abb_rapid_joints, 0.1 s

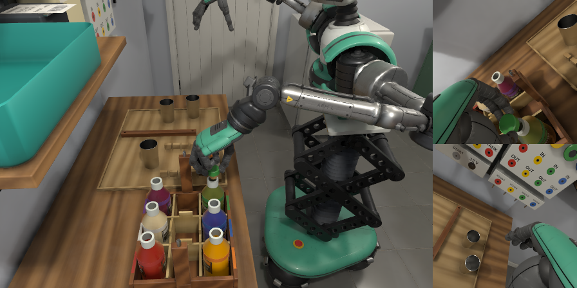R joints 126 25 -76 100 -99 100 -107, 484 -4 371, 0 0 -100, 100 0 0, 96, tips 15 -12 123, 21 106 124, 4 106 125, -13 107 122, -28 104 102. L joints 92 115 -72 119 88 -61 16, 396 505 193, -2 0 -100, -98 -18 2, 21, tips 15 -30 124, 24 -65 125, 5 -65 125, -10 -43 56, -22 -42 51. Torso joints 193. Base. Camera 299 1026 641, 14 -80 -58, -99 -17 0
T_ROB_R: MoveAbsJ [125.8,25.1,-76.3,99.8,-99.3,100.1,-107.4], vmax, fine, tool0;
T_ROB_R: g_MoveTo 96.0;
T_ROB_R: Set_thumb [14.9,-12.0,123.1];
T_ROB_R: Set_index [21.1,105.6,124.2];
T_ROB_R: Set_middle [3.9,106.3,125.3];
T_ROB_R: Set_ring [-12.5,106.7,121.6];
T_ROB_R: Set_little [-28.1,104.4,102.2];
T_ROB_L: MoveAbsJ [91.6,115.4,-72.4,118.7,88.1,-61.5,16.5], vmax, fine, tool0;
T_ROB_L: g_MoveTo 20.5;
T_ROB_L: Set_thumb [15.0,-29.7,123.9];
T_ROB_L: Set_index [23.7,-65.2,125.2];
T_ROB_L: Set_middle [5.5,-65.3,125.0];
T_ROB_L: Set_ring [-10.0,-42.8,55.9];
T_ROB_L: Set_little [-21.9,-41.5,51.1];
Set_torso [192.8];
Set_base [0.0,0.0,0.0];

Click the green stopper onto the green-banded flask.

T_ROB_L: MoveAbsJ [91.3,115.1,-72.6,119.1,87.6,-61.1,17.2], vmax, fine, tool0;
T_ROB_L: g_MoveTo 5.8;
T_ROB_L: Set_thumb [17.0,-48.6,118.0];
T_ROB_L: Set_index [22.2,-55.3,122.3];
T_ROB_L: Set_middle [5.4,-56.7,121.9];
T_ROB_L: Set_ring [-10.1,-43.1,55.8];
T_ROB_L: Set_little [-21.5,-41.5,51.0];
Set_base [0.1,0.0,0.0];
